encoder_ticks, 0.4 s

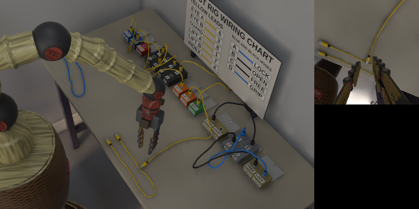R joints -6 -3 76 67 -11 49 140, 506 9 102, -13 -17 -98, 81 -58 -1, 33. Torso joints 306. Base. Camera 378 -916 1502, 11 62 -78, 99 -17 1
1979,2010,2918,2808,1917,2604,3641,33,306,0,0,2048

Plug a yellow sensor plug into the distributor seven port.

2035,2021,2947,2808,1968,2541,3773,33,306,0,0,2048
